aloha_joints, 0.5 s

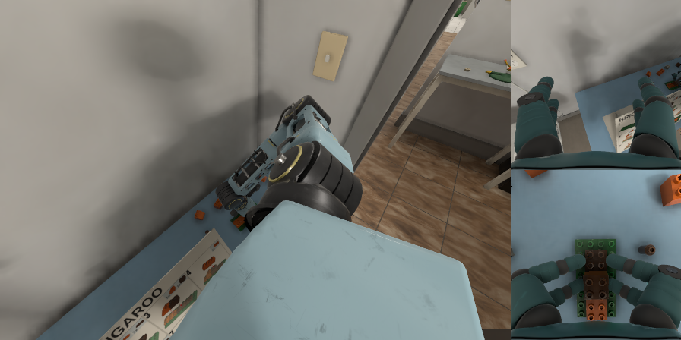R joints 34 76 -87 115 44 -74 -101, 242 -407 21, -16 -36 -92, -92 39 0, 22, tips 19 -19 109, 19 19 109, -19 21 110, -19 -21 110. L joints 12 37 25 141 -104 97 -93, 423 237 438, 63 -52 -58, -63 -78 1, 112, tips 19 66 131, 19 -66 131, -19 -66 131, -19 66 131. Torso joints 756. Base. Head -67 50. Camera 82 -71 712, 25 -59 -76, -92 -39 0
[0.205, 0.641, 0.436, 2.458, -1.810, 1.696, -1.617, 1.00, 0.019, 0.066, 0.131, 0.019, -0.066, 0.131, -0.019, -0.066, 0.131, -0.019, 0.066, 0.131, 0.592, 1.327, -1.527, 2.007, 0.763, -1.297, -1.760, 0.20, 0.019, -0.019, 0.109, 0.019, 0.019, 0.109, -0.019, 0.021, 0.110, -0.019, -0.021, 0.110, 0.756, 0.000, 0.000, 0.000, -1.165, 0.869]

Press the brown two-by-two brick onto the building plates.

[0.210, 0.644, 0.428, 2.455, -1.813, 1.694, -1.614, 1.00, 0.019, 0.066, 0.131, 0.019, -0.066, 0.131, -0.019, -0.066, 0.131, -0.019, 0.066, 0.131, 0.579, 1.298, -1.533, 1.961, 0.752, -1.274, -1.761, 0.20, 0.019, -0.019, 0.109, 0.019, 0.020, 0.109, -0.019, 0.007, 0.101, -0.019, -0.006, 0.100, 0.756, 0.000, 0.000, 0.000, -1.162, 0.869]
